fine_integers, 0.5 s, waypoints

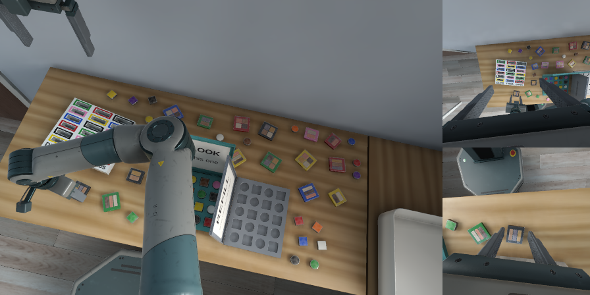R 405 169 41, 0 0 -100, 27 96 0, 64. L 657 129 432, 0 0 -100, 0 -100 0, 128. Camera 251 -254 978, 38 -2 -93, 14 -99 7
40475,16898,4148,-4254,-31112,16,6443,65720,12868,43185,31415,19,-34,12800

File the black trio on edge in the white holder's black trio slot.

40464,16727,1283,-4130,-31211,30,6443,65715,12881,43192,31424,20,-17,12800
